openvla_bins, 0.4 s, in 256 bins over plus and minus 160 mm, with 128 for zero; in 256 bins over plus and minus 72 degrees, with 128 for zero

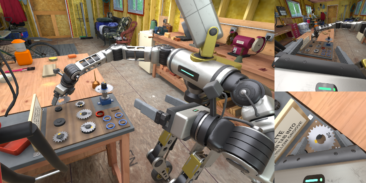R -429 37 846, -55 64 53, 23 -49 84, 93. L 48 26 398, -65 -34 68, 74 -6 67, 110. Base. Camera 549, 2 -86 -51

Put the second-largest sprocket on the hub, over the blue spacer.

183 82 124 130 70 93 193 128 128 128 128 128 128 255 128 128 128
